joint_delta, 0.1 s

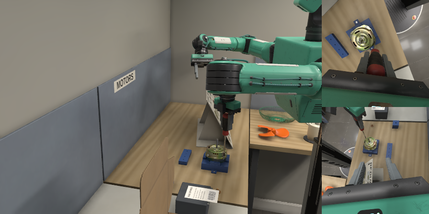R joints 84 86 -78 121 -51 72 -59, 435 -316 1213, 0 67 -74, 100 0 0, 50. L joints 95 12 -104 121 -91 74 144, 362 -35 1058, -5 -2 -100, -59 81 2, 29. Torso joints 770. Base. Camera 660 1187 1563, -1 -95 -32, -100 1 0

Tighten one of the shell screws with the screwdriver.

R500500500500501501500500 L500496493496500498420471 B500500500
